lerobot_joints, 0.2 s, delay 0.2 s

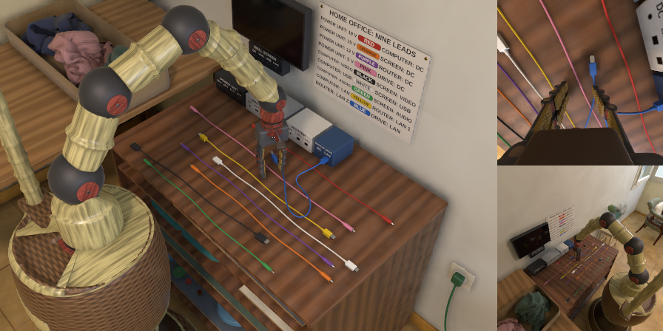R joints 5 31 29 87 0 33 -70, 621 -53 724, -1 0 -100, 91 -42 -1, 52. Torso joints 136. Base. Camera -301 -990 2063, 46 53 -71, 73 -68 -2
{"j1.pos": 5.3, "j2.pos": 31.5, "j3.pos": 29.1, "j4.pos": 86.7, "j5.pos": 0.3, "j6.pos": 32.7, "j7.pos": -70.5, "grip.pos": 40, "t1.pos": 135.5, "forward.pos": 0.0, "left.pos": 0.0, "turn_left.pos": 0.0}

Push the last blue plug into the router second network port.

{"j1.pos": 5.5, "j2.pos": 32.2, "j3.pos": 28.9, "j4.pos": 85.9, "j5.pos": 0.3, "j6.pos": 33.1, "j7.pos": -70.6, "grip.pos": 40, "t1.pos": 135.5, "forward.pos": 0.0, "left.pos": 0.0, "turn_left.pos": 0.0}
